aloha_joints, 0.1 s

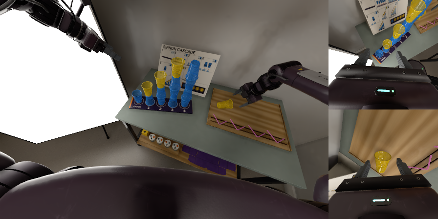R joints 95 52 -117 62 -55 16 -8, 618 -429 871, 25 10 -96, -89 -38 -27, 77. L joints 135 65 -116 98 -62 28 -96, 570 268 1169, 43 -45 -78, -75 -66 -3, 77. Torso joints 720. Base. Camera 125 10 1420, 56 5 -82, 9 -100 0
[2.362, 1.133, -2.030, 1.703, -1.085, 0.482, -1.677, 0.70, 1.658, 0.910, -2.043, 1.075, -0.955, 0.283, -0.136, 0.70, 0.720, 0.000, 0.000, 0.000]

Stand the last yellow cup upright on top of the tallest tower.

[2.360, 1.127, -2.029, 1.703, -1.084, 0.480, -1.673, 0.70, 1.655, 0.909, -2.044, 1.068, -0.952, 0.288, -0.139, 0.70, 0.720, -0.004, 0.003, 0.021]
